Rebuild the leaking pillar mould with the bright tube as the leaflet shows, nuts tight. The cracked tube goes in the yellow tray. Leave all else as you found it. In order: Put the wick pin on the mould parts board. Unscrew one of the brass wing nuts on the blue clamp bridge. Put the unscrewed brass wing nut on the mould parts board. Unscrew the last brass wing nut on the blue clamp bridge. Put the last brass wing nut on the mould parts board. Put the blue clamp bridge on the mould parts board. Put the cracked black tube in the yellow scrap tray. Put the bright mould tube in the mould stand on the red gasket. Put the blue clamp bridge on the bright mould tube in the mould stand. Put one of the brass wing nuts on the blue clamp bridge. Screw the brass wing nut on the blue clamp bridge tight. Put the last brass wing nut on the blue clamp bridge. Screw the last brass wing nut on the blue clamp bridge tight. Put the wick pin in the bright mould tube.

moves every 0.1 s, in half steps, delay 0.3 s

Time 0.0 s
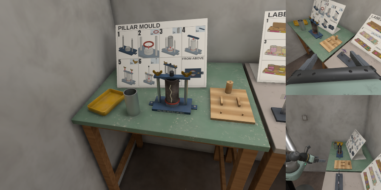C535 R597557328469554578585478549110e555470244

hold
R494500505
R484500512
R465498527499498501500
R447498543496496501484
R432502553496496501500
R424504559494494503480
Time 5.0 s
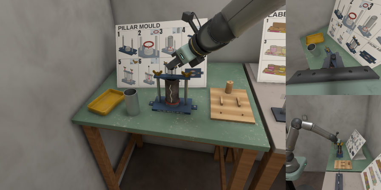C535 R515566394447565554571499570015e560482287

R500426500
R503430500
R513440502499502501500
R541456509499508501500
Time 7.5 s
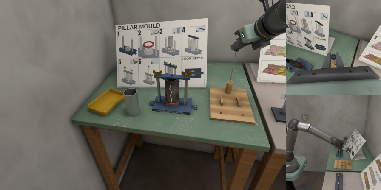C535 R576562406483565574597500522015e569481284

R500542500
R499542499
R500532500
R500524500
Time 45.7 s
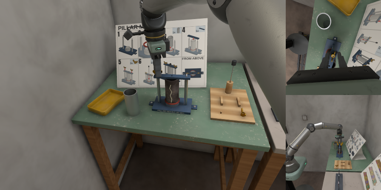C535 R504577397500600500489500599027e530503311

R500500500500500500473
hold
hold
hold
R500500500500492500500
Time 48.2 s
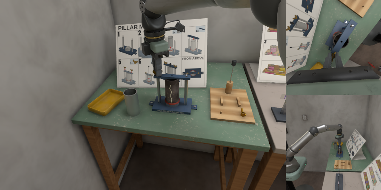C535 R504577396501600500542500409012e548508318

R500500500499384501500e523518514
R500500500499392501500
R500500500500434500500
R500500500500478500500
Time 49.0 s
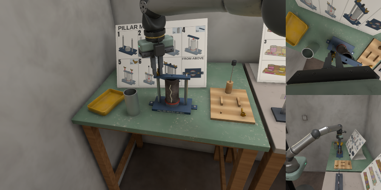C535 R504577397500600500596500527012e555512322

hold
hold
R500500500500508500500
R500500500500550500500
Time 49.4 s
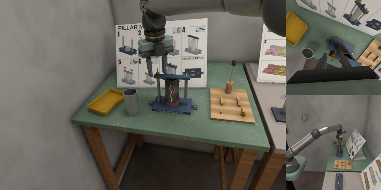C535 R504577397500600500596500527043e555512322

R500500500500594500500
R500500500500614500500
R500500500500616500500
R500500500500618500500
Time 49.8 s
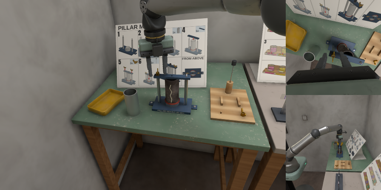C535 R504577397500600500600500500043e554512322

R500500500500618500500e485490492
R500500500500616500500
R500498500500616500500
R499498499500618500500
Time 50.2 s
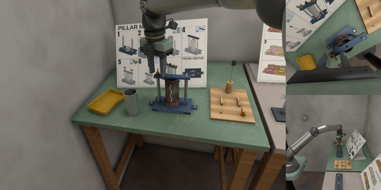C535 R504577397500600500563500422043e550508319

R500500500500616500500
R500500500500616500500
R500502500500618500500
R500500500499618499500
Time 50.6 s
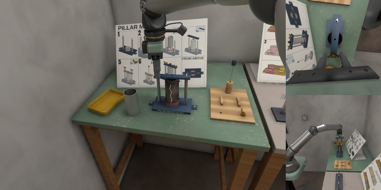C535 R504577397500600500478500402043e546506317

R500500500500616500500
R500500500500616500500
R500500500500618500500
R499500501500618500500
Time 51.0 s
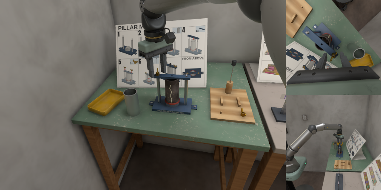C535 R504577397500600500410500456043e541504315

R500500500500616500500
R500500500500616500500e486498494
R500500500500616500500
R500500500500616500500
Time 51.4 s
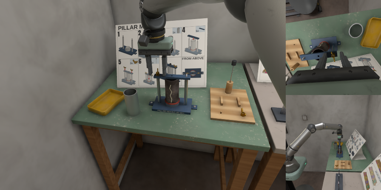C535 R504577397500600500410500543043e536503313

R500500500500618500500
R500500500500618500500
R500500500501616499500
R500500500501616499500
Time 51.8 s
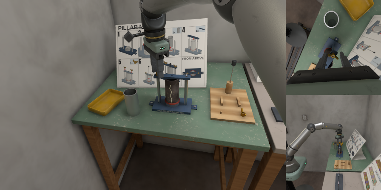C535 R504577397500600500477500597043e532503312

R500500500500612500500
R500500500500586500500
R500500500500556500500
R500500500500544500500
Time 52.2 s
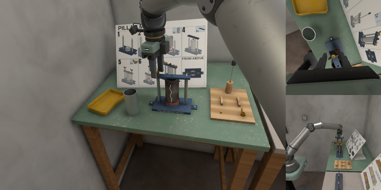C535 R504577397500600500561500579043e526503310

R500500500500540500500
R500502500500540500500
R500502500500534500460e471506492
R500500500500516500460
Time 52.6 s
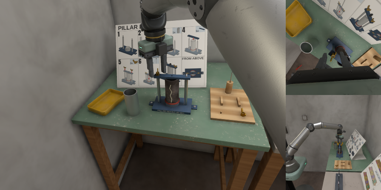C535 R504577397500600500590500544043e524503310

R497498500500502500460
R503498500500500500486
R500498500
hold
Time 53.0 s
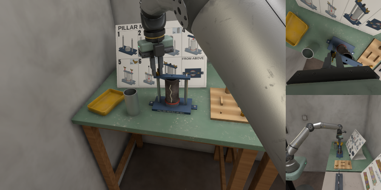C535 R504577397500600500596500526012e519504309

R500498500501476499500
R500498500501430499500
R500498500500396500500
R500498500500384500500
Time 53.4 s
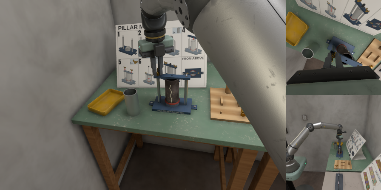C535 R504577397500600500596500529012e519504309

R500498500500384500500
R500498500500384500500
R500498500500382500500
R501498501500382500500
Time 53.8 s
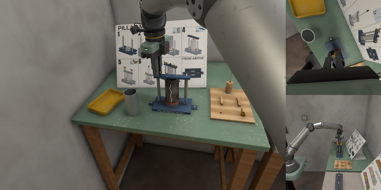C535 R504577397500600500548500588012e523503309

R501498501500384500500
R501498501500384500500
R501498501500382500500
R501498501500382500500
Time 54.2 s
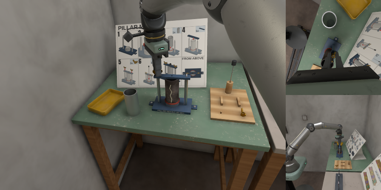C535 R504577396500600500462500592012e528502311

R500498503500382500500
R500498503500384500500
R500498503500384500500
R500498503500382500500
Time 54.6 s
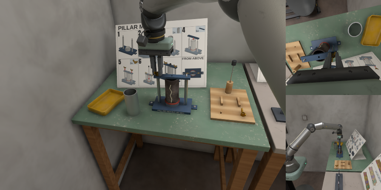C535 R504577396500600500404500527012e533502312

R500498503500382500500
R500498503499384501500
R499498501499384501500
R499498501501382501500
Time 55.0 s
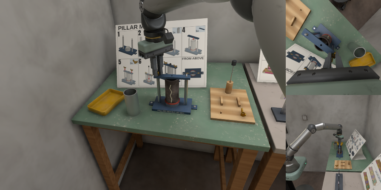C535 R504577396501600500419501442012e538503314

R499498501501382501500
R499498501499384501500
R499498501499384501500
R499498501500382500500
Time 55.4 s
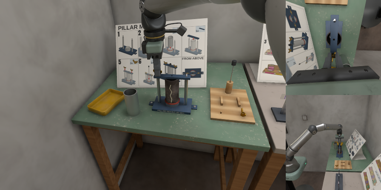C535 R504577396501600500495500400012e542504316

R499498501501382501500
R499498501499384501500
R500498500499384501500
R500498500500382500500
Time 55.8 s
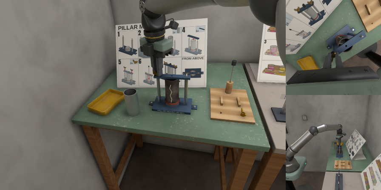C535 R504577397501600500575500434012e547506318

R500498500500404500500
R500498500500452500500
hold
hold
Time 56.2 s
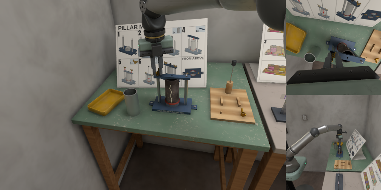C535 R504577397500600500599500515012e551509320

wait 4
R500496500
hold
hold
R500496500500500500530
hold
hold
R500502500
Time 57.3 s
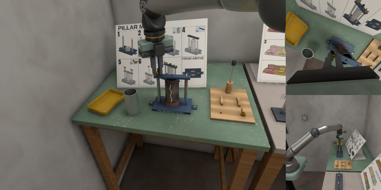C535 R504577397500600500596500526012e552510320

R500502500500522500500
R500502500500570500500
R500500500500604500500
R500500500500614500500
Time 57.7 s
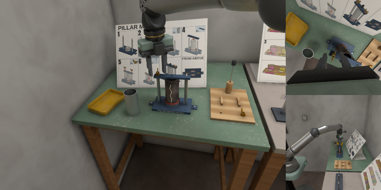C535 R504576397500600500596500526042e552510320

R500500500500616500500
R500500500500618500500
R500500500500618500500
R501500499500618500500
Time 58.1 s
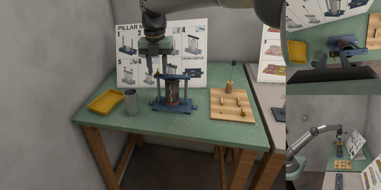C535 R504576397500600500592500460042e549507319

R499498499500616500500
R500500500500616500500
R500500500500618500500
R500500500500618500500
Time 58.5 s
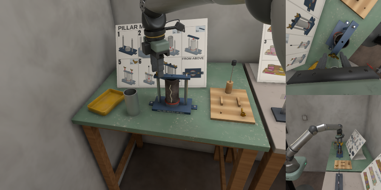C535 R504576397500600500525500403042e544505316

R500500500500616500500
R500500500500616500500
R500500500500616500500
R500500500500616500500e485500495
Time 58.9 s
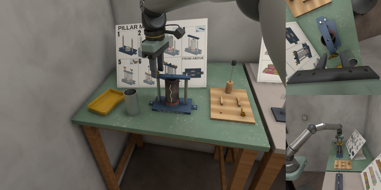C535 R504576397500600500440500420042e539503314

R500500500500618500500
R500500500500618500500
R499498501500616500500
R500500500500616500500
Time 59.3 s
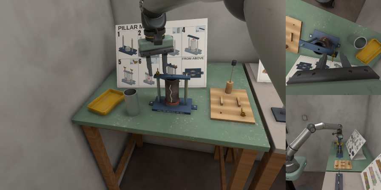C535 R504576397500600500400500497042e535503313

R501500499500616500500
R500500500500618500500
R500500500500618500500
R500500500500616500500
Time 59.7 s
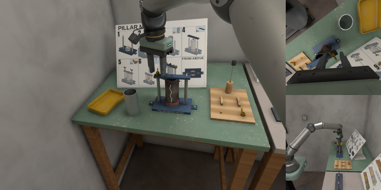C535 R504576397500600500435500576042e530503311

R500500500500616500500
R500500500500616500500
R500502500500618500500
R500502500500618500500
